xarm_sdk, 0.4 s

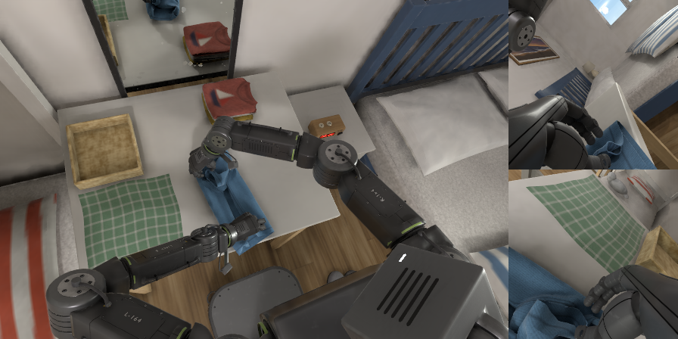R 546 103 850, 0 -25 -97, 0 97 -25, 23, tips 13 22 105, 20 57 105, 6 57 105, -8 34 55, -18 33 49. L 325 19 837, 6 -42 -91, -13 90 -42, 19, tips 13 -24 104, 20 -56 105, 5 -55 105, -8 -34 55, -18 -33 50. Base. Camera 190 221 1748, 32 -27 -91, -35 -92 15
right.set_servo_cartesian([545.9, 102.8, 850.0, -165.4, 0.0, 179.9])
right.set_gripper_position(241)
right.move_thumb(12.7, 21.6, 104.6)
right.move_index(19.6, 56.9, 105.2)
right.move_middle(5.6, 57.2, 105.1)
right.move_ring(-8.3, 33.9, 55.3)
right.move_little(-18.2, 33.3, 49.3)
left.set_servo_cartesian([324.8, 18.9, 836.9, -155.0, 0.0, -172.0])
left.set_gripper_position(203)
left.move_thumb(12.9, -23.6, 104.1)
left.move_index(19.6, -55.6, 105.2)
left.move_middle(5.3, -55.2, 105.1)
left.move_ring(-8.2, -34.1, 55.0)
left.move_little(-18.0, -32.9, 50.2)
base.move(0.0, 0.0, 0.0)

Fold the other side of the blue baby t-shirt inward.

right.set_servo_cartesian([542.4, 81.8, 891.4, -175.8, 0.4, 178.6])
right.set_gripper_position(240)
right.move_thumb(12.7, 21.7, 104.6)
right.move_index(19.7, 56.8, 105.2)
right.move_middle(5.9, 57.6, 105.3)
right.move_ring(-8.3, 33.7, 55.3)
right.move_little(-18.1, 33.3, 49.8)
left.set_servo_cartesian([326.4, 23.2, 871.7, -159.5, -0.1, -171.6])
left.set_gripper_position(201)
left.move_thumb(12.8, -23.7, 104.1)
left.move_index(19.5, -55.5, 105.2)
left.move_middle(5.7, -55.8, 105.3)
left.move_ring(-8.2, -34.1, 55.1)
left.move_little(-17.8, -32.9, 50.2)
base.move(0.1, 0.0, 0.0)
